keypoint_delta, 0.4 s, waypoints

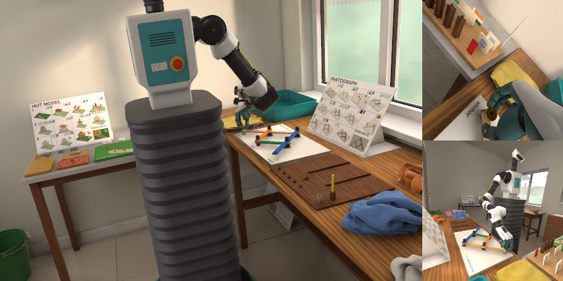R 98 575 1765, 1 100 0, -53 1 85, 30, tips 15 24 124, 23 69 126, 6 69 126, -10 41 66, -22 39 59. Base. Camera 634, -4 34 94, 99 12 0

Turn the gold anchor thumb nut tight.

R501499502511499528481499470t500504501i500494500m500495500r500500500l501501500 B500500500
